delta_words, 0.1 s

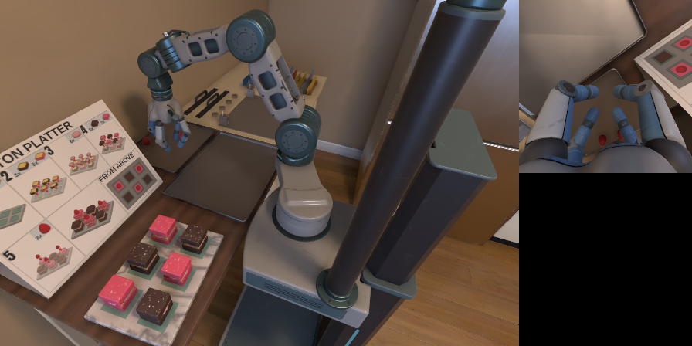R -266 543 767, 1 100 -1, -98 1 21, 39, tips 0 -29 158, 30 0 158, 0 29 158, -29 0 158. Base. Camera 645, 3 66 75, 100 -5 0

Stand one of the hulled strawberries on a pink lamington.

R left 9 down 7 away 55 ccw 1 tipleft 1 open 1t500500500i500500500m500500500r500500500 B500500500
